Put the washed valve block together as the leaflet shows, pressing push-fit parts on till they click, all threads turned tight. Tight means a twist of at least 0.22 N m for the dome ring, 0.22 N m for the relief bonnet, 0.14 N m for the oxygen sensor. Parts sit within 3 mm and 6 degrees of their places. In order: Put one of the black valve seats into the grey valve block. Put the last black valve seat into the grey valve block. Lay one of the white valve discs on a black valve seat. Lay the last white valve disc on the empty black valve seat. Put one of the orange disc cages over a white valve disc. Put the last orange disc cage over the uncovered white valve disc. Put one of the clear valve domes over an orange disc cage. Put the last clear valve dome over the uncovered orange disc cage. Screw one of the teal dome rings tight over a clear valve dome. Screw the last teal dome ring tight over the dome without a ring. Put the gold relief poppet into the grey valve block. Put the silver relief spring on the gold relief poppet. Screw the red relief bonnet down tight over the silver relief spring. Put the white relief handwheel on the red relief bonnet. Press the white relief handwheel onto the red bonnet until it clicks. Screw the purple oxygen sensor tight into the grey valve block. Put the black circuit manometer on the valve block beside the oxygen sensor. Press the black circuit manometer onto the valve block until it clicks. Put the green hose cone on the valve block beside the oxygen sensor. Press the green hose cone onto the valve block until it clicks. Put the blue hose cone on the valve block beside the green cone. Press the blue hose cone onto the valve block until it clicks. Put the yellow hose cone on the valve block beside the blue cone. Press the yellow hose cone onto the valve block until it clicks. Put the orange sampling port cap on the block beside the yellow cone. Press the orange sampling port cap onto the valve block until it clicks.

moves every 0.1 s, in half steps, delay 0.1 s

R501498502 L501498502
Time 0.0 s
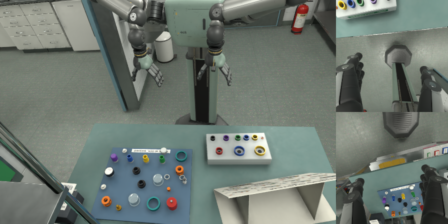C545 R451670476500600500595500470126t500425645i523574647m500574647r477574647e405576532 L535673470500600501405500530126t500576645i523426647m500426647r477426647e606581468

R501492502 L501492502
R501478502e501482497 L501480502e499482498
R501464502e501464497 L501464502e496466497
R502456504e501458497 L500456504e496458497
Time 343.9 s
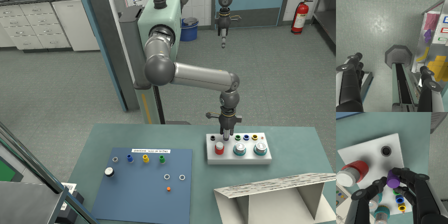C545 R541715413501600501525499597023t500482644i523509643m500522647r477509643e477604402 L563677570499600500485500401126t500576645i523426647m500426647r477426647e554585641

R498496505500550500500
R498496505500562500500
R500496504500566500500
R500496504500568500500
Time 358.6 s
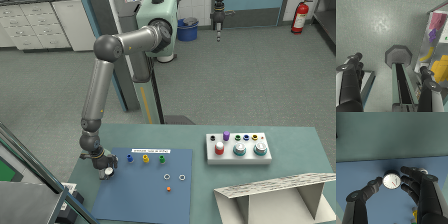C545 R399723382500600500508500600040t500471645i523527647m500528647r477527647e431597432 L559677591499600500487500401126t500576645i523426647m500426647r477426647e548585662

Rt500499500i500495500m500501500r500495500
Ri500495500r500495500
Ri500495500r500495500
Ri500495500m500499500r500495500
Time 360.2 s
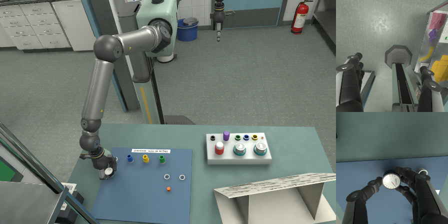C545 R399723382500600500508500600038t500471645i523515646m500527646r477512646e431597432 L559677591499600500487500401126t500576645i523426647m500426647r477426647e548585662

Rt500508498
hold
R498492501
R498488501
R499482503
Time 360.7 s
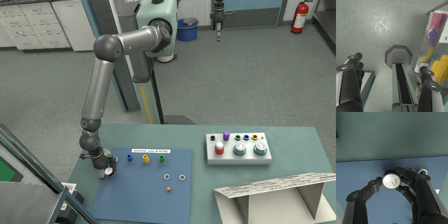C545 R399722382500600500508500600038t500471645i523515646m500527646r477512646e431597432 L559677591499600500487500401126t500576645i523426647m500426647r477426647e548585662

R501478502499500498500
R509474505
R522470509
R547466515i500494499
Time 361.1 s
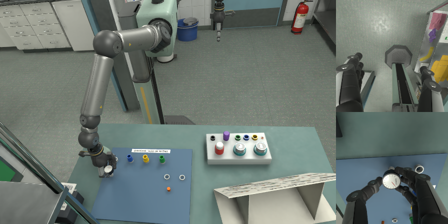C545 R400719382500600500508500600038t500471645i523515646m500527646r477512646e432593434 L559677591499600500487500401126t500576645i523426647m500426647r477426647e548585662

R572466521t500510497i500494498m500495499
R595466528i500493498r500496498
R611466534502498499500
R619474536t500510498
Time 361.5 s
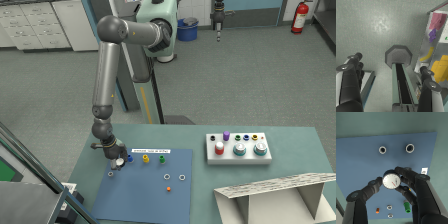C545 R418711387500600499508501600037t500471644i523515647m500527646r477511646e439583437 L559677591499600500487500401126t500576645i523426647m500426647r477426647e548585662

R624486536
R625492536500500500500
R625492536
R624490536
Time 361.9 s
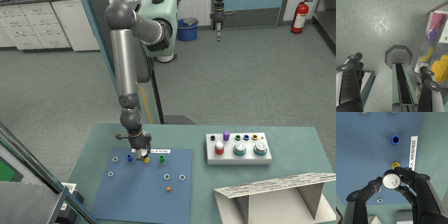C545 R446709394500600500508500600037t500471645i523515647m500527646r477511646e448573440 L559677591499600500487500401126t500576645i523426647m500426647r477426647e548585661

R626490537500498500500
R623490535
R623490535
R624492536
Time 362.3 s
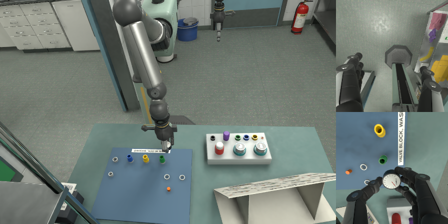C545 R474707401500600500507500600037t500471645i523515647m500527646r477511646e455570441 L559677591499600500487500401126t500576645i523426647m500426647r477426647e548585661

R623492535
R625492534
R623490535500500500500
R616490534e558516483
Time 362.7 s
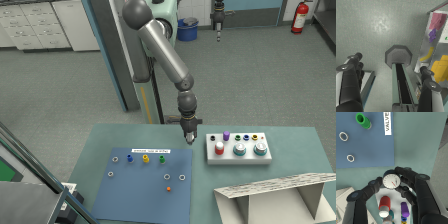C545 R502706408500600500508500600037t500471645i523515647m500527646r477511646e463572438 L559677591499600500487500401126t500576645i523426647m500426647r477426647e548585661

R600492530
R581498526m500494499r500498499
R558504519
R532510511
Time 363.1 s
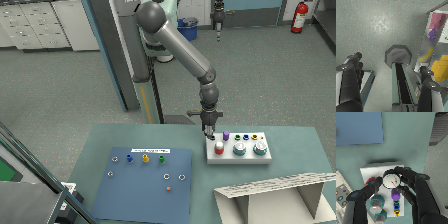C545 R522706414500600500508500600037t500471645i523515647m500526646r477511646e474575435 L559677591499600500487500401126t500576645i523426647m500426647r477426647e548585661

R513514505
R503510501
hold
hold
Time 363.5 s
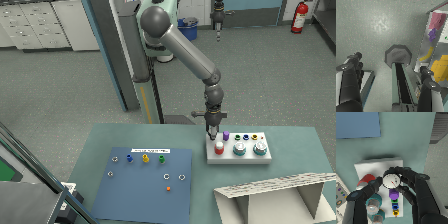C545 R526709414500600500508500600037t500472645i523515647m500526646r477511646e477578433 L559677591499600500487500401126t500576645i523426647m500426647r477426647e548585662

R497496504
hold
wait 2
R499498503501498502500
R500502504502498504500
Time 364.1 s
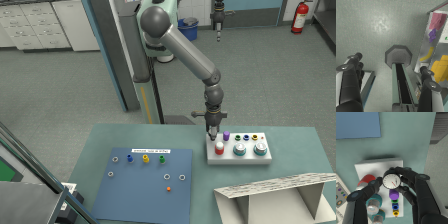C545 R526709415501600500508500600037t500472645i523515647m500526646r477511646e477578433 L559677591499600500487500401126t500576645i523426647m500426647r477426647e548585662

R501504506502500504500
R500506504
R499508503
R498508501
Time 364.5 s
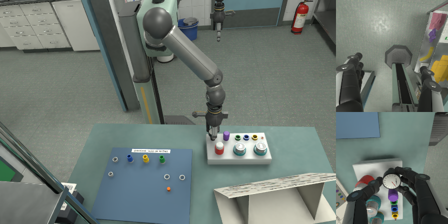C545 R526710415498600501507499600037t500472645i523515647m500526646r477511646e479579433 L559677591499600500487500401126t500576645i523426647m500426647r477426647e548585662

R498508501
R497508504
R497508504
R499506503
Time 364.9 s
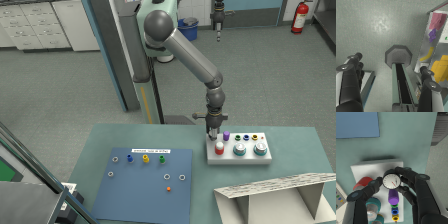C545 R526712415498600501507499600037t500472645i523515647m500526646r477511646e480581432 L559677591499600500487500401126t500576645i523426647m500426647r477426647e548585662

R499504503
hold
Ri500492497r500498500
hold
hold
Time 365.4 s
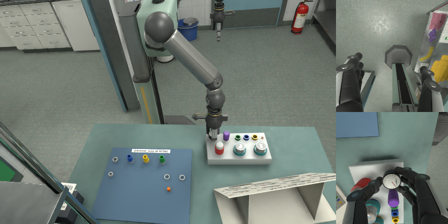C545 R526714415498600501507499600037t500472645i523515647m500526646r477512646e480582431 L559677591499600500487500401126t500576645i523426647m500426647r477426647e548585662

hold
hold
R497498504
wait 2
Rt500505499i500496499m500497500r500499500
Rt500501500i500500501m500500501r500501500
Rt500499500i500501500m500501500
Rr500501500
Rt500499500i500501499m500501499r500502500
Ri500502500m500502500
Rt500495500i500506500m500505500r500507500
Rt500491500i500513500m500508500r500515500
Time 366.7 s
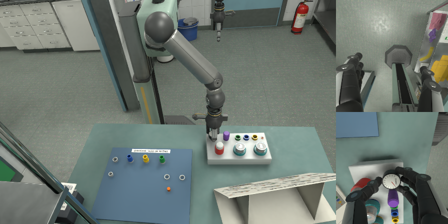C545 R526714415498600501507499600041t500469645i523517647m500528646r477513646e480582431 L559677591499600500487500401126t500576645i523426647m500426647r477426647e548585662

Rt500490500i500515500m500508500r500518500
Rt500495500i500512500m500504500r500515500
Rt500499500
Rt500502500m500499500
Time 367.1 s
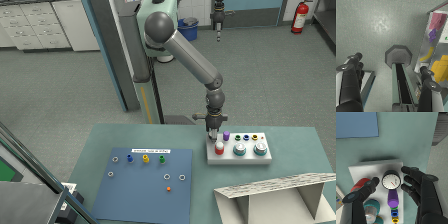C545 R526714415498600501507499600057t500461645i523531647m500536646r477530646e480582431 L559677591499600500487500401126t500576645i523426647m500426647r477426647e548585662

R496490502t500503500m500498500
R496474502t500503500
R497466508t500503500
R498466519
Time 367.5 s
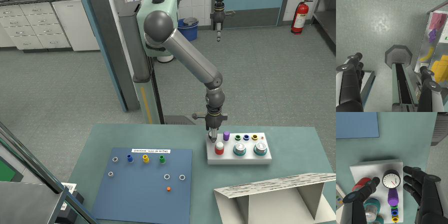C545 R526713415498600501507499600055t500462645i523533647m500535646r477533646e479581432 L559677591499600500487500401126t500576645i523426647m500426647r477426647e548585662

R498476532499500498500
R499488540496500497500e499486512
R498502538e505494506
R499512525e510506498
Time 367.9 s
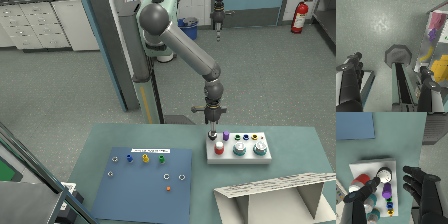C545 R526707421500600500507500600052t500464645i523533647m500534646r477533646e477576435 L559677591499600500487500401126t500576645i523426647m500426647r477426647e548585662

R499516512
R499518503
R499522503
R499528503
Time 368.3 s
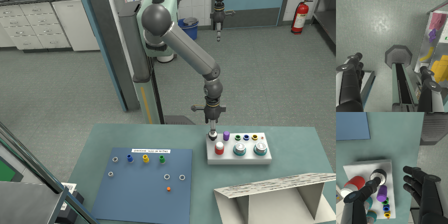C545 R526709424500600499507501600051t500465645i523533647m500534646r477534646e478577434 L559677591499600500487500401126t500576645i523426647m500426647r477426647e548585661

R499530503
hold
hold
Rt500500502
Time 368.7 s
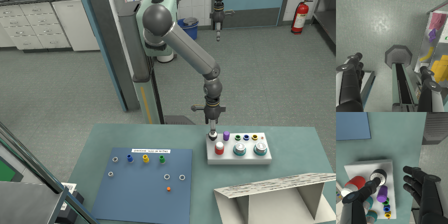C545 R526710424500600495508505600052t500465643i523533647m500534646r477534646e480578434 L558677592499600500487500401126t500576645i523426647m500426647r477426647e548585661

hold
R496522502t500500503
R496514502
R498504501t500500503
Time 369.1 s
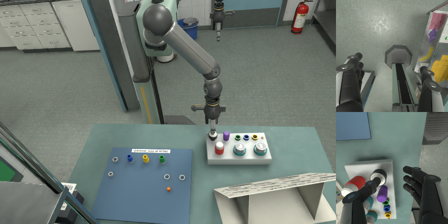C545 R526710424500600495508505600051t500465644i523533647m500534646r477534646e480578434 L559677592499600500487500401126t500576645i523426647m500426647r477426647e548585661

R498494501
R493484499t500503500i500496499m500497500r500497500
R482474495t500506499i500494499m500495500r500495500
R464474489504496498500t500507499i500495500
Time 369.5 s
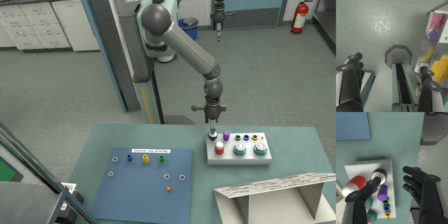C545 R526708423499600499507501600049t500466646i523532646m500533646r477532646e478577435 L559677591499600500487500401126t500576645i523426647m500426647r477426647e548585662

R441486477502492499500t500506499i500496500m500495500r500496500e468480511
R417500466500490500500i500497500m500495500r500496500e465484510
R399510455500488500500t500510497i500495499m500495499r500495499e460488508
R390516450500488500500t500501500i500499500m500499500r500499500e460494508
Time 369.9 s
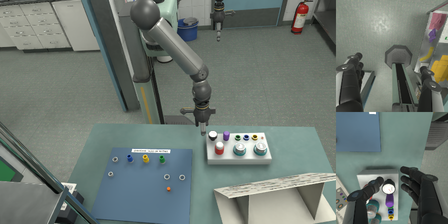C545 R511706418500600500501500600037t500472645i523527646m500527646r477527646e470573437 L559677591499600500487500401126t500576645i523426647m500426647r477426647e548585662

R384516447500486500500t500502500i500499500m500499500r500499500e463496506
R382516448500486500500t500497501r500500501e469500504
R380516448499486498500e473504499
R388516451499488498500
